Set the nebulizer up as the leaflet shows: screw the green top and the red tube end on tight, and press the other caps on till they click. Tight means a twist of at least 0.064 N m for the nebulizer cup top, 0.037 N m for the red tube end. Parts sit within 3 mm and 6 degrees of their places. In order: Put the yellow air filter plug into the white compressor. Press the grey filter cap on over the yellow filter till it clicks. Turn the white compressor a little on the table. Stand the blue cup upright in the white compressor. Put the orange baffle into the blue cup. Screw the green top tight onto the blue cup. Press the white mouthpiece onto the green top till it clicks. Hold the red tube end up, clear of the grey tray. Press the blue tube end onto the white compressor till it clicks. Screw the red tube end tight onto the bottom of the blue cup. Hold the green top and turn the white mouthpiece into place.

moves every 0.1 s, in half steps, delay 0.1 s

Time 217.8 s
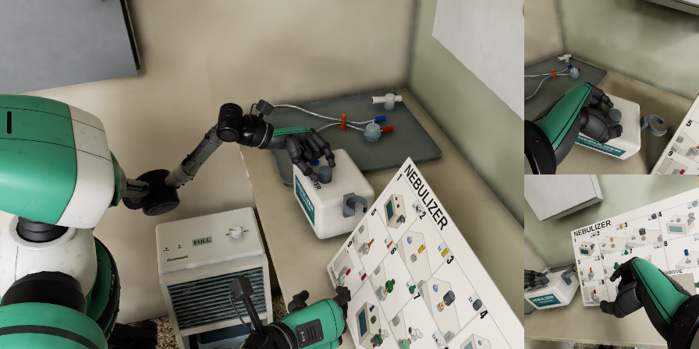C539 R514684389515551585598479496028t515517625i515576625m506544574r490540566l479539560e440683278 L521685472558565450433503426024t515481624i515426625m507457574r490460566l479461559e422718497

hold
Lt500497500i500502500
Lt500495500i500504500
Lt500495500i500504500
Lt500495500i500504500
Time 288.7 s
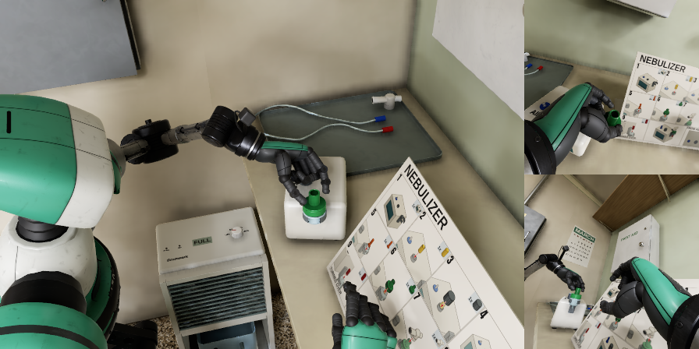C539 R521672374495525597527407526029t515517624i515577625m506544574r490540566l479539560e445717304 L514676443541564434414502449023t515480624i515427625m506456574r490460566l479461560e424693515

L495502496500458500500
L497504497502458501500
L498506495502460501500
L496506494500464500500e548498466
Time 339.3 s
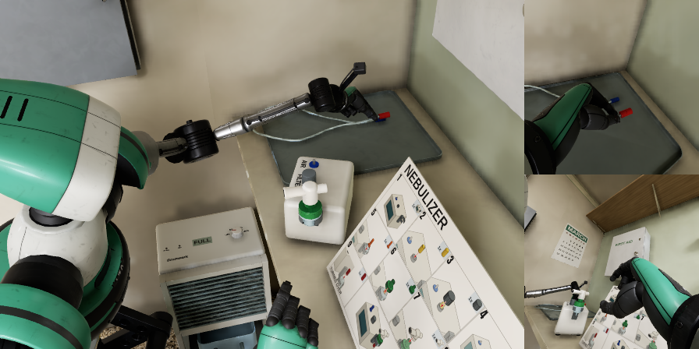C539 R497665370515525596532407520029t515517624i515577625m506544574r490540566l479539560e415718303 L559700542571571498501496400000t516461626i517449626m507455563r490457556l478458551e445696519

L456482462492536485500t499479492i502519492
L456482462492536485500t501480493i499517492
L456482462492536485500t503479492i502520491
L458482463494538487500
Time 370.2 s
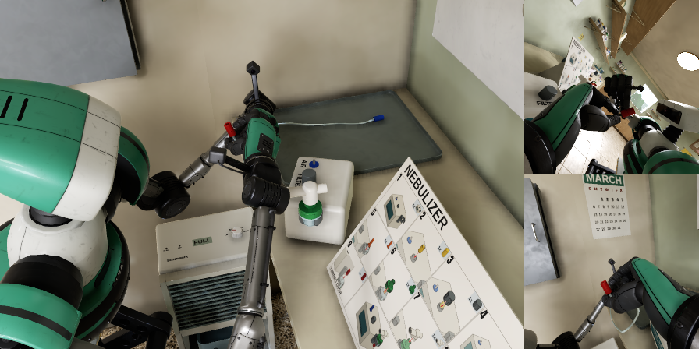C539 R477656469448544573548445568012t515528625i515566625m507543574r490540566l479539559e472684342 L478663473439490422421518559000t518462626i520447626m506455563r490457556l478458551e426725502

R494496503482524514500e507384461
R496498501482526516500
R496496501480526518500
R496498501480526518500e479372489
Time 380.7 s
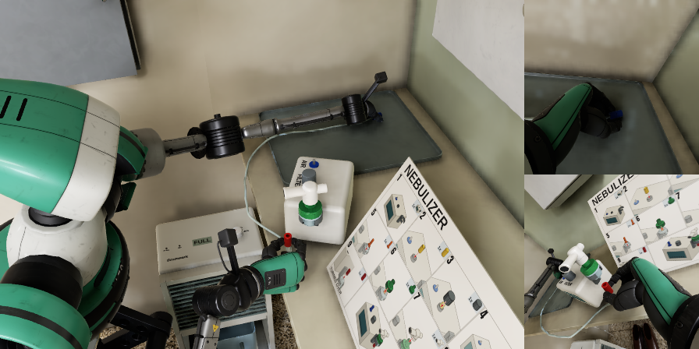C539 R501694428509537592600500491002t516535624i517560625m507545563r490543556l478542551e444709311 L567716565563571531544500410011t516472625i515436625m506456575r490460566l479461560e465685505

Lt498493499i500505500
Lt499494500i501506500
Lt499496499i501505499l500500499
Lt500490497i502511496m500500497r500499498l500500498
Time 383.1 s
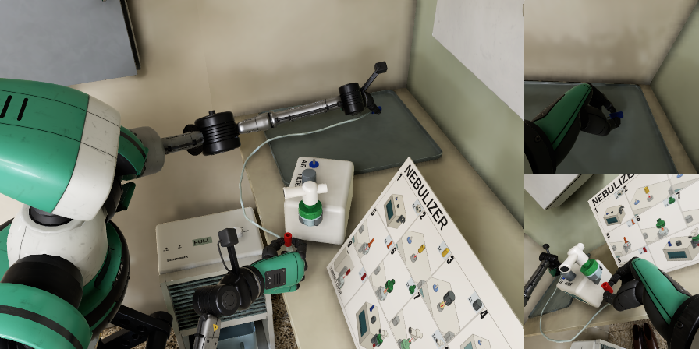C539 R501694428509537592600500491002t516535624i517560625m507545563r490543556l478542551e445709311 L564707561562574527540500408002t517465624i516442626m506455563r490457556l478458551e462685510

L495470457491532521500t501485495i502516494
L495470459491534521500t500486495i501513495e490484517
Rt502512496i501485494 L495470459491534521500t499492498i501508498e492482513
L495472459492534519500t499491497i501509497e497482510
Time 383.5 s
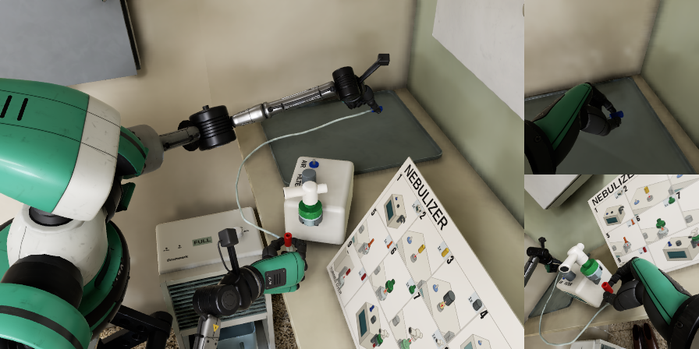C539 R501694428509537592600500491002t516535624i517560625m507545563r490543556l478542551e445709311 L563700551555583510519499402002t518465625i516442626m506455563r490457556l478458551e459683513

L495474459492536517500
L495474461494536517500t500492498r500500501l500500501
L495476461496536518500
L497476459496536516500
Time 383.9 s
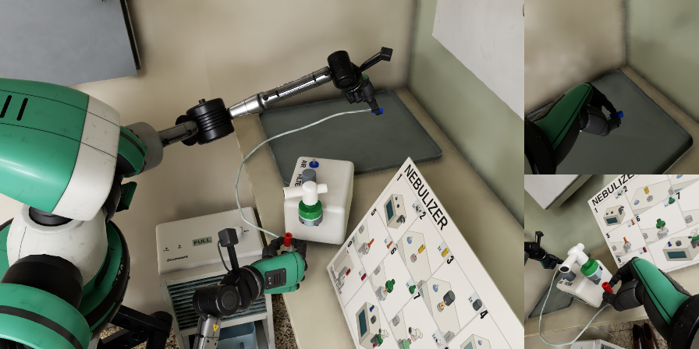C539 R501694428509537592600500491002t517535624i516559625m507545563r490543556l478542551e444709311 L561695543543590493495495400003t517466625i516441626m506455563r490457556l478458551e458680515

L495474461494536513500
L495476463494538513500
L492478465497538512500
L493478463499538510500
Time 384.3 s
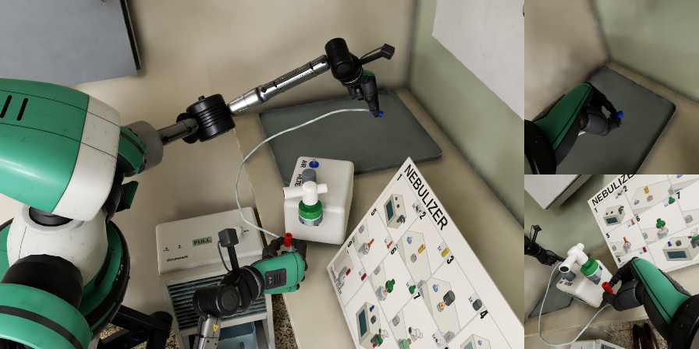C539 R501694428509537592600500491002t517535624i516559625m507545563r490543556l478542551e444709311 L560691535532593482473491404003t517466625i516442626m506455563r490457557l478458551e459677515

Rt499513496i502486495 L492480465499538510500
L492480465499538508500
L492480467499538506500
L492480467499540506500t499490497m500500501r500501500
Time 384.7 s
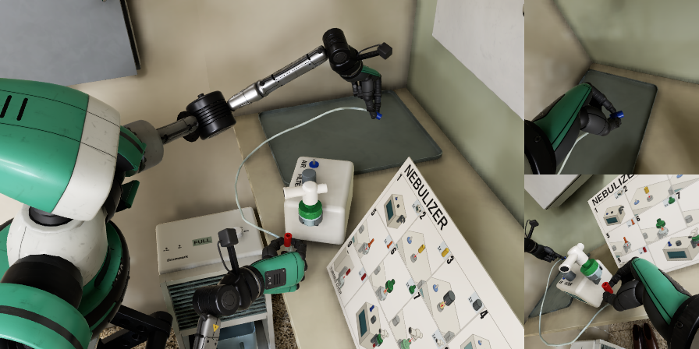C539 R501694428509537592600500491002t516535624i516559625m507545563r490543556l478542551e444709311 L558686526517595474446487417003t518466625i516442626m506455563r490457557l478458551e459676515

L490482467501540506500
L490482467501540504500
L490482468502540502500
L488484470502540500500
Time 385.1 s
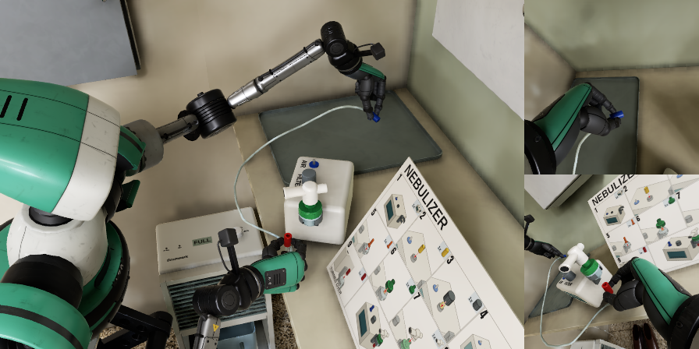C539 R501694428509537592600500491002t516535624i516559625m507545563r490543556l478542551e444709311 L556682519506596472425486435003t517466625i516442626m506455564r490457557l478458551e460675515

L488486470502538500500
L487486472502538498500e495494507
L487484472504540499500
L485486472504540497500
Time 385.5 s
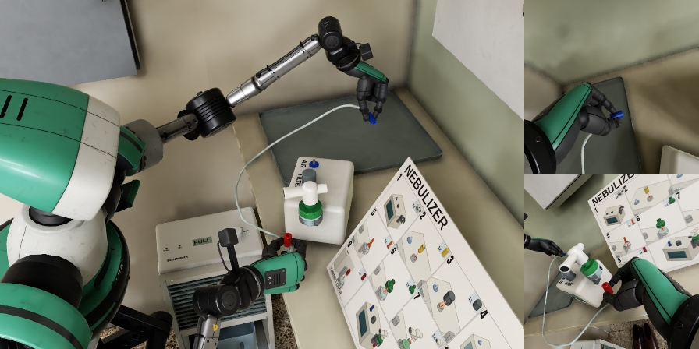C539 R501694428509538592600500491002t516535624i516559625m507545563r490543556l478542551e445709311 L553679513498596473410487459003t517466625i516442626m506455564r490458557l478458551e459674515

L483486472504538497500t499491497
L483488474505538495500
L483488476505538495500
L483490476505538493500
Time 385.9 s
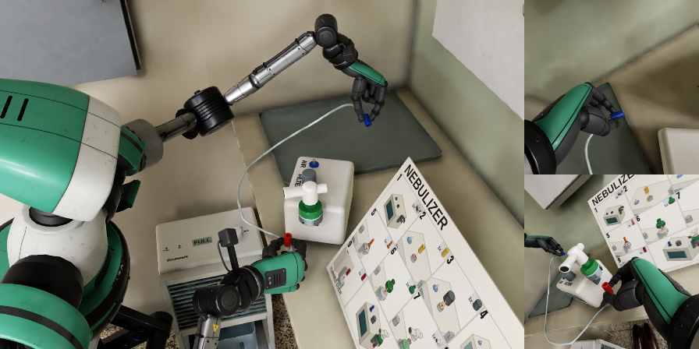C539 R501694428509537592600500491002t516535624i516559625m507545563r490543556l478542551e445709311 L550677507494597478402491485003t517466625i516442626m506455564r490458557l478458551e458674516

L483490478507538491500
L481492477507538491500
L481490477507538491500
L480492479507538489500
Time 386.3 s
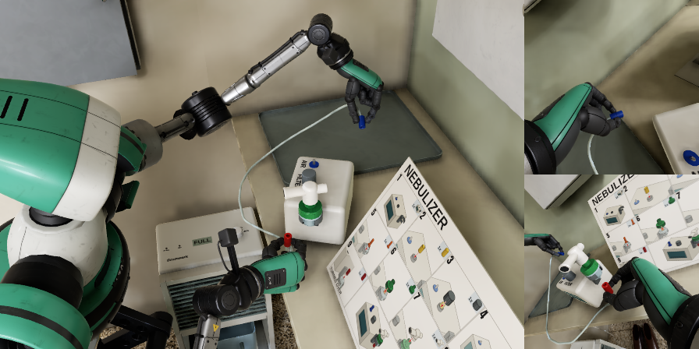C539 R501694428509537592600500491002t516535624i516559625m507545563r490543556l478542551e445709311 L546675503495599485401497512003t517466625i516442626m506455564r490458557l478458551e456675518

L478492481507536489500
L478494481507534489500
L485496488505522493500
hold
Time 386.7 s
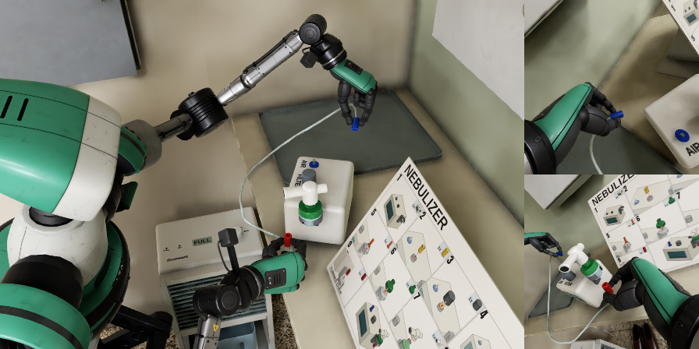C539 R501694428509537592600500491002t516535624i516559625m507545563r490543556l478542551e445709311 L542674499499600491406503534003t517466625i516442626m506455564r490458557l478458551e454677519

hold
hold
hold
L498498498500502500500
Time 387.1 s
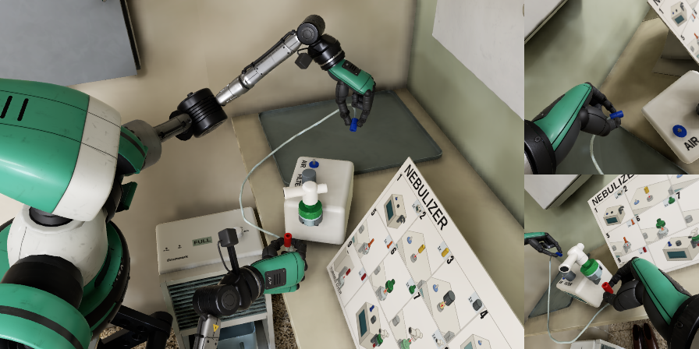C539 R501694428509538592600500491002t516535624i516559625m507545563r490543556l478542551e445709311 L541673499501600492409504540003t517466625i516442626m506455564r490458557l478458551e454677520

L491498491505514495500
L482496486507528489500
Rt499513496 L476496485510534485500
L476494483510534483500
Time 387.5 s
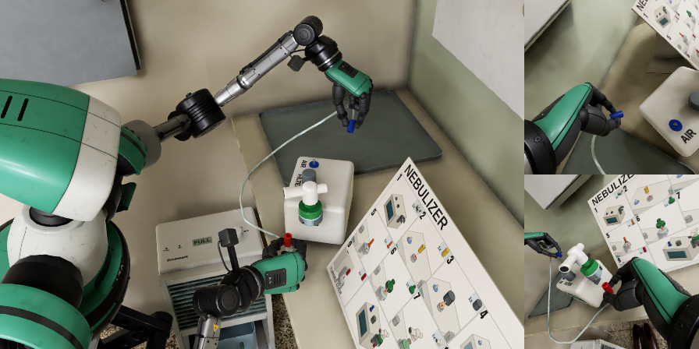C539 R501694428509537592600500491002t516535624i516559625m507545563r490543556l478542551e445709311 L539673497505600495415507552003t517466625i516442626m506455564r490458557l478458551e452678521

L476496483510534483500t498491497
L476496485510534483500e474502517
L473496487510534481500e472502517
L473496487510534481500i502510497e470506516
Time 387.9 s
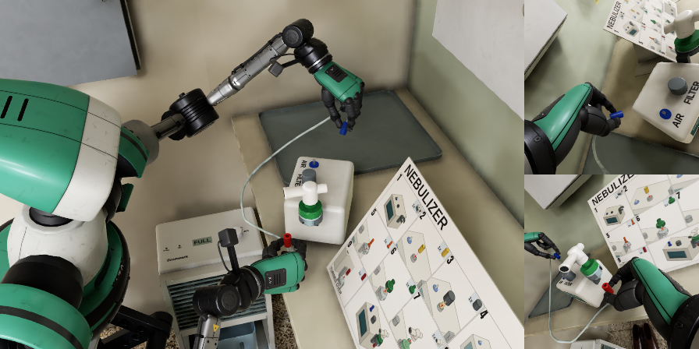C539 R501694428509537592600500491002t514535624i516559625m507545563r490543556l478542551e445709311 L535672494518598501431512571003t517466624i516442626m506455564r490458557l478458551e448679523

L473498487510532481500i502509497e472506515
L473500489510532481500e472508515
L473498489511532479500
L473500489513532479500
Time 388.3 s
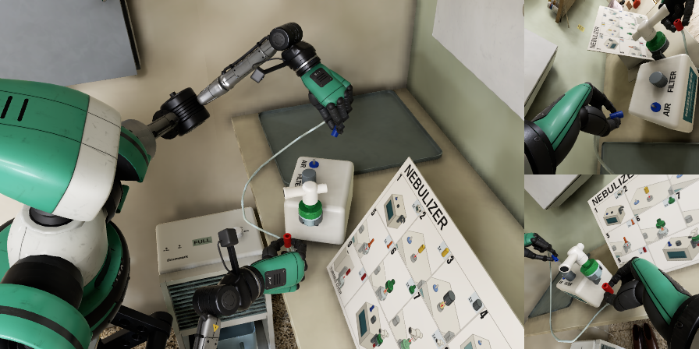C539 R501694428509538592600500491002t514535624i516559625m507545563r490543556l478542551e445709311 L530672491532595503452514586003t517466624i516442626m506455564r490458557l478458551e442680527

L473500489513530477500
L471500490513530477500
L471502490513530477500
L471502490513528477500
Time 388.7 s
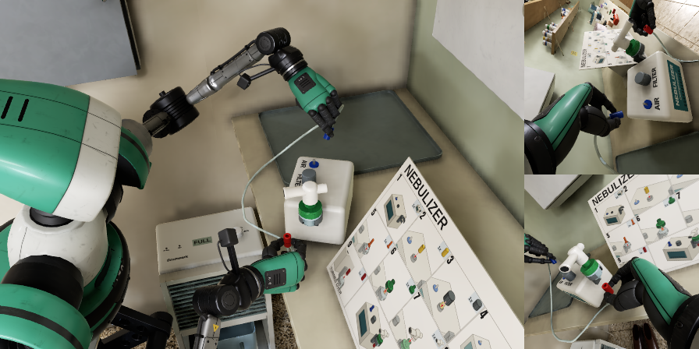C539 R501694428509537592600500491002t514535624i516559625m507545563r490543556l478542551e445709311 L525672489546589503471512595003t517466624i516442626m506455564r490458557l478458551e435680530

L473502491513528477500
L473502491513528477500
L471510488513528477500
L471520486511524479500
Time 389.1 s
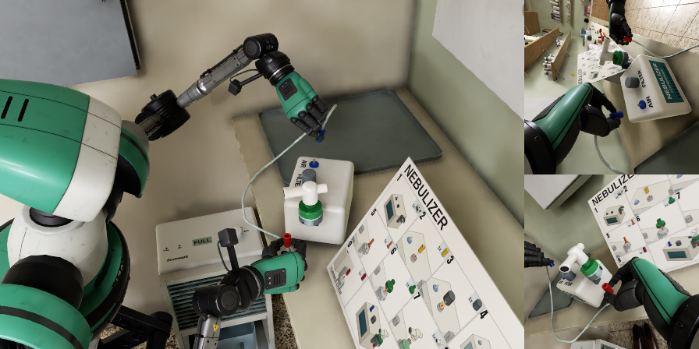C539 R501694428509537592600500491002t514535624i516559625m507545563r490543556l478542551e445709311 L519672487563578500495504600003t517466624i516442626m506455564r490458557l478458551e429683531

Rt502513496 L476532485508516487500i501510497
L484536486505508495500t499489497i501512496m500500499
L491524491t500487496i502514495r500499499
L497508496t499491498i501509497
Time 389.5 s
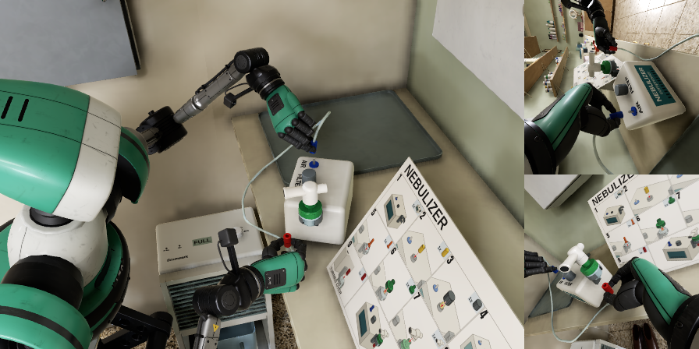C539 R501694428509538592600500491002t515534624i516559625m507545563r490543556l478542551e445709311 L515678484569572497505499600003t516466624i516442626m506455563r490458557l478458551e426693529

hold
hold
Lt500491497m500500501
hold
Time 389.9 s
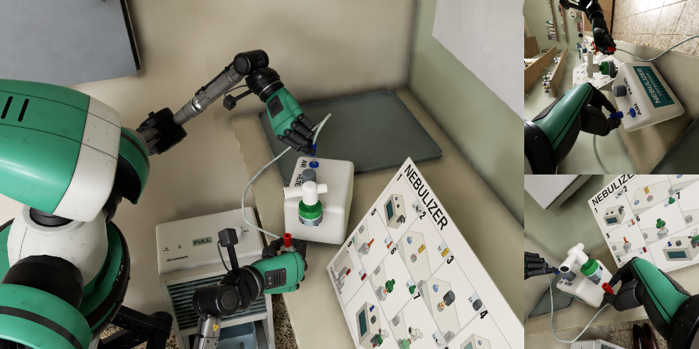C539 R501694428509538592600500491002t515534624i516559625m507545563r490543556l478542551e445709311 L515678484569572497505499600003t516466625i516442626m506455563r490457556l478458551e426694528

hold
hold
hold
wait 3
L500508498501500490500t500490497i502511497
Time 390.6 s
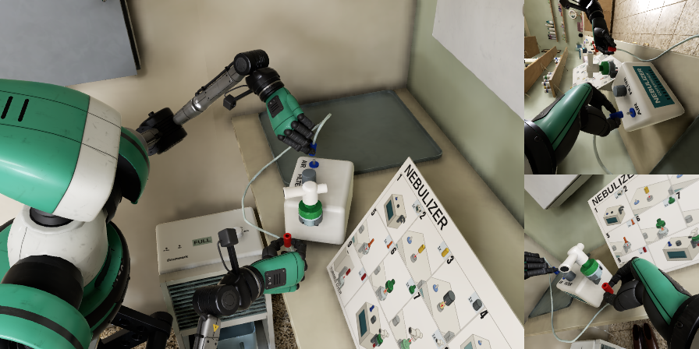C539 R501694428509537592600500491002t515534624i516559625m507545563r490543556l478542551e445709311 L515678484569572497505499600003t517466624i516442626m506455564r490457556l478458551e426694528

L502516496502500480500t500489497m500500499
L502520496502500482500i502511496
L500518500
L500518500502500498500l501500499
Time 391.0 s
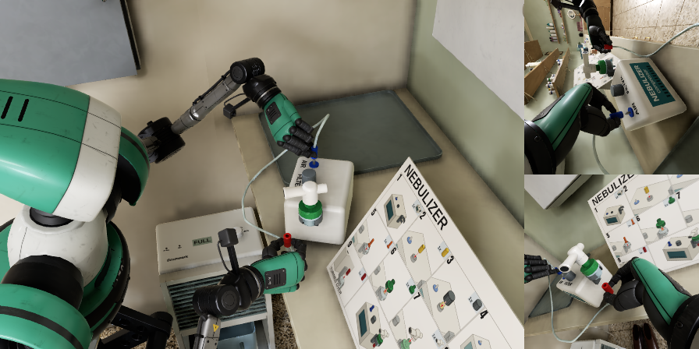C539 R501694428509538592600500491002t515534624i516559625m507545563r490543556l478542551e445709311 L516681483575566498505498600003t517466625i516442626m506455563r490457556l478458551e423700526

L500518500
L500518498
L500520500t501487496i502513496
L502518500t503485495i502515495
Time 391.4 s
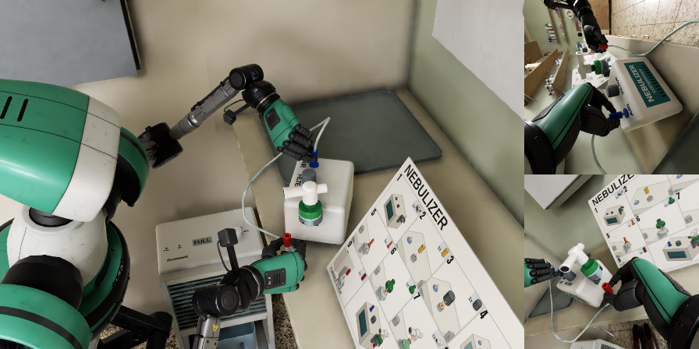C539 R501694428509537592600500491002t515534624i516559625m507545563r490543556l478542551e445709311 L516684483576564499504497600002t515466624i516442625m506455563r490457556l478458551e422703525

Lt506483495i503517494
Lt507481494i503518493
Lt507480493i503520492
Lt508479492i504521491
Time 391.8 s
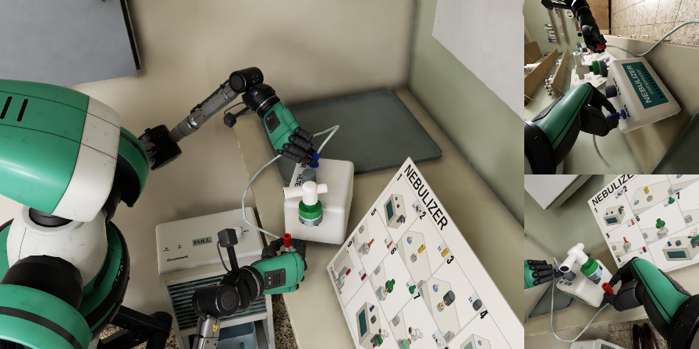C539 R501694428509537592600500491002t515534624i516559625m507545563r490543556l478542551e445709311 L516685483576564499504497600000t513464624i516443625m506455563r490457556l478458551e421704524

hold
Li504520491
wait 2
L502506502
L501504504
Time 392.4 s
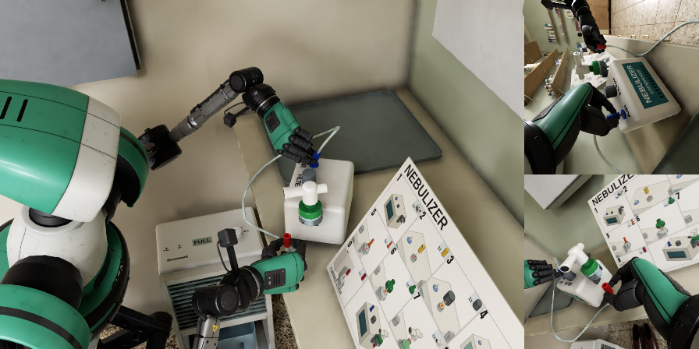C539 R501694428509537592600500491002t515534624i516559625m507545563r490543556l478542551e445709311 L516685483576564499505497600000t513464624i516444625m506455563r490457556l478458551e421704524

L501502504t509480492
hold
hold
hold
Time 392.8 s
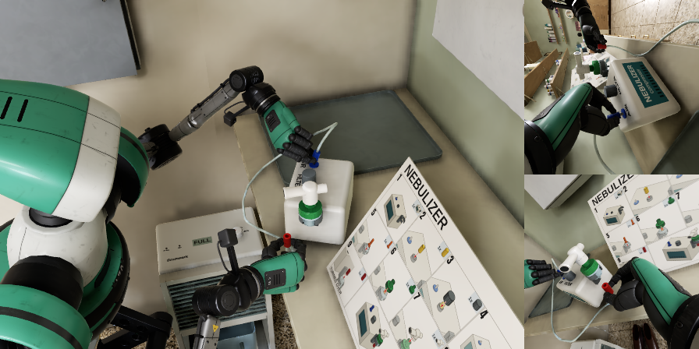C539 R501694428509537592600500491002t515534624i516559625m507545563r490543556l478542551e445709311 L516685483576565499505497600000t516464624i516443625m506455563r490457556l478458551e422703524

L500506500
hold
Lt503480492
hold
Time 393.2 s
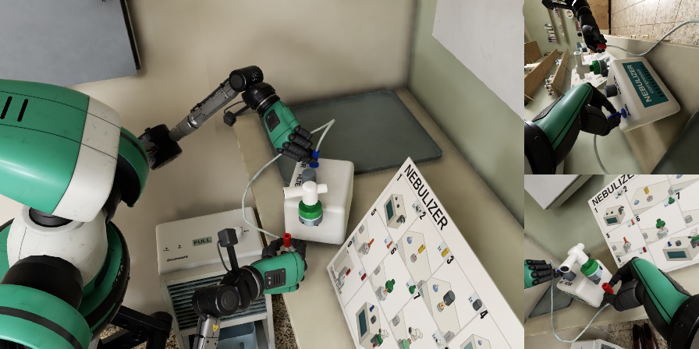C539 R501694428509537592600500491002t515534624i516559625m507545563r490543556l478542551e445709311 L516685484576564499504497600000t518464624i516443625m506455563r490457556l478458551e421704524

hold
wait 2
L502508500t503479492i504522490
L502510500t503477491i504523489
L504512502i504524489
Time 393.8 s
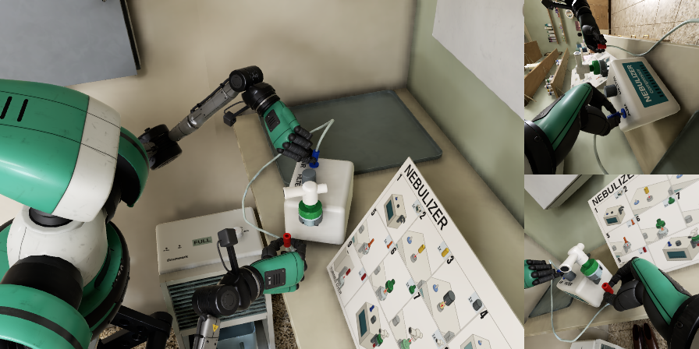C539 R501694428509537592600500491002t515534624i516559625m507545563r490543556l478542551e445709311 L516685484577564499504497600000t517463624i517443625m506455563r490457556l478458551e421704524

L504514502i504524488
hold
hold
Lt506477490i505524489
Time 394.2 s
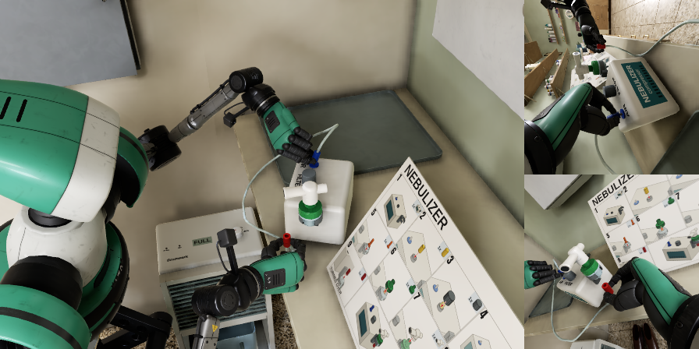C539 R501694428509537592600500491002t515534624i516559625m507545563r490543556l478542551e445709311 L516685484577564498505497600000t516463624i516444625m506455563r490457556l478458551e421704524

hold
hold
hold
hold
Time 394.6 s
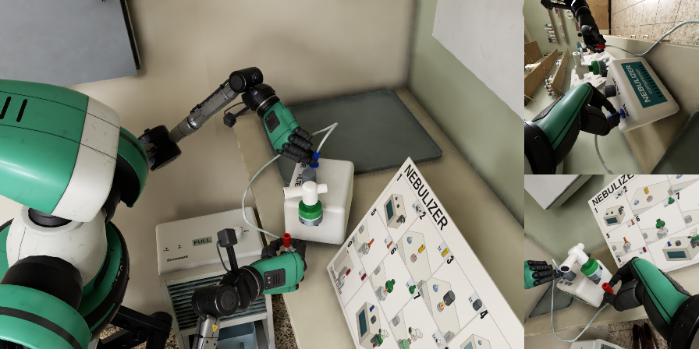C539 R501694428509537592600500491002t515534624i516559625m507545563r490543556l478542551e445709311 L516685484577564498505497600000t517463624i516443625m506455563r490457556l478458551e421704524

hold
hold
L502504500
L500498500t504478491
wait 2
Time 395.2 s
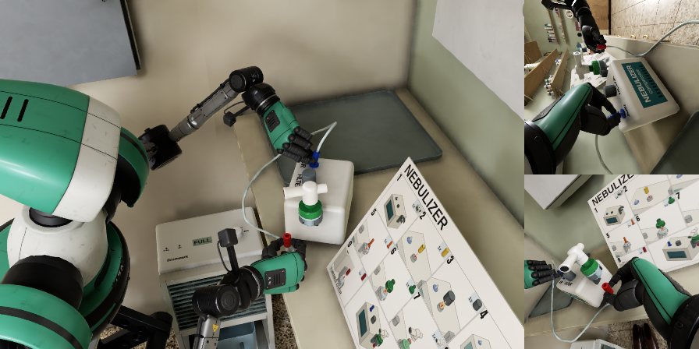C539 R501694428509537592600500491002t515534624i516559625m507545563r490543556l478542551e445709311 L516685484576565499505497600000t518463624i516444625m506455563r490457556l478458551e421704524

hold
Lt502479491i504523489
hold
hold
Lt501484494i502518492
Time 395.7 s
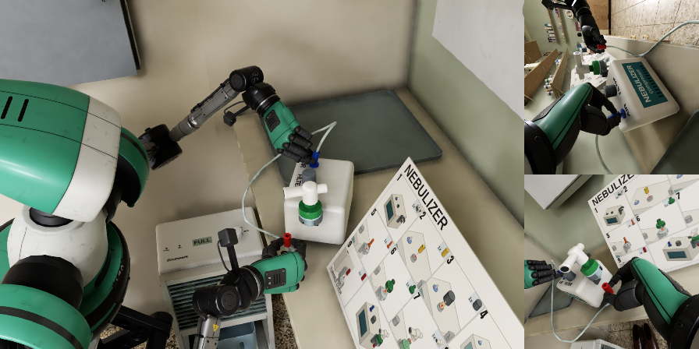C539 R501694428509537592600500491002t515534624i516559625m507545563r490543556l478542551e445709311 L516685484576565499505497600000t518463624i518444625m506455563r490457556l478458551e421704524

Lt500494498i500506498
Lt500501500i499500500
Lt500501500i500499500
Lt500502500i500499500
Lt500502500i500498500
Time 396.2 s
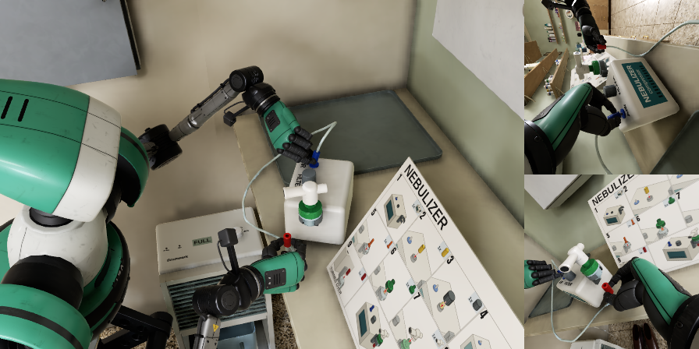C539 R501694428509537592600500491002t515534624i516559625m507545563r490543556l478542551e445709311 L516685484576565499505497600001t518465624i517442626m506455563r490457556l478458551e421704524

Lt500505500i500495500m500500502r500501501l500501501
Lt499507500i499491499r500500503
Lt498506500i499494499m500501507r500501505l500501504
L500498498i499497500m500501504r500503505l501503505
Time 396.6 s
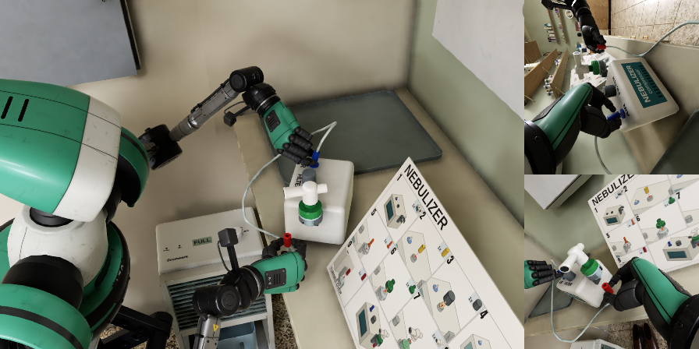C539 R501694428509537592600500491002t515534624i516559625m507545563r490543556l478542551e445709311 L516685484576565499505497600009t518470624i517437626m506455564r490457557l478459551e421704524

Lt498501500m500501507r500502506l501502506
Li499500500m500501504
Lr500500502l500499503
Lm500500502r500500502l500500502
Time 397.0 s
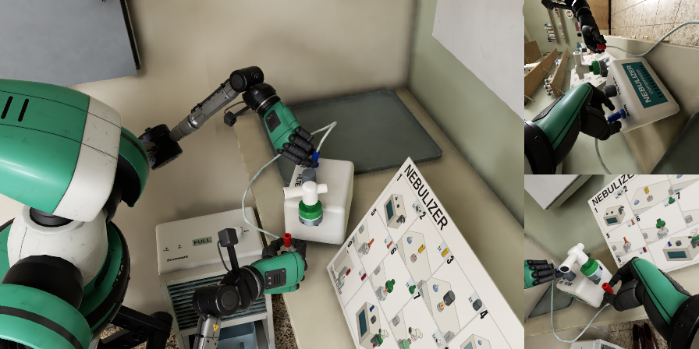C539 R501694428509537592600500491002t515534624i516559625m507545563r490543556l478542551e445709311 L516685483576565499505497600013t515473624i515433625m507457571r490459564l479461558e422703524

hold
L500498500m500499502
L504486502
L508474503
L514472504
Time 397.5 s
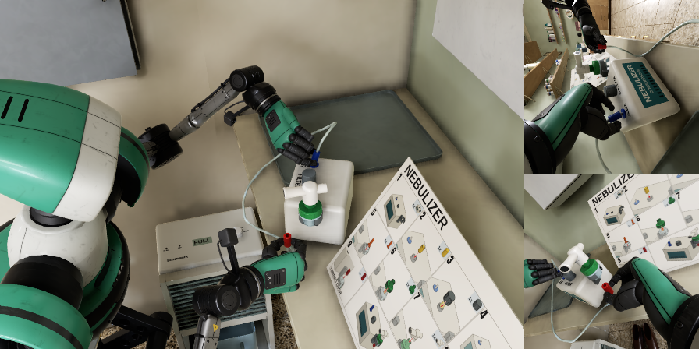C539 R501694428509537592600500491002t515534624i516559625m507545563r490543556l478542551e445709311 L516684484576565499505497600013t515473624i515433625m507457574r490460566l479461560e422703525

L516476504
L512484503
hold
hold
